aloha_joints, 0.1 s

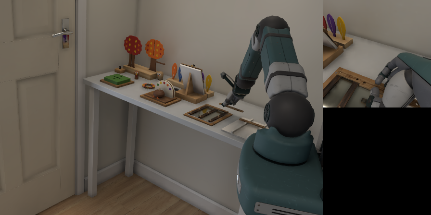R joints 79 59 80 -1 49, 230 -701 50, 50 -16 -85, -45 -89 -9, 2, tips 18 34 106, 18 58 108, 7 44 68. Torso joints 606. Base. Camera 199 917 681, 18 -90 -39, -97 -23 9
[1.383, 1.024, 1.402, -0.025, 0.863, 0.03, 0.018, 0.034, 0.106, 0.018, 0.058, 0.108, 0.007, 0.044, 0.068, 0.606, 0.000, 0.000, 0.000]

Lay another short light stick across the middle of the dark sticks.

[1.383, 1.023, 1.403, -0.026, 0.863, 0.00, 0.018, 0.036, 0.104, 0.019, 0.055, 0.107, 0.007, 0.044, 0.068, 0.606, 0.048, 0.000, 0.012]
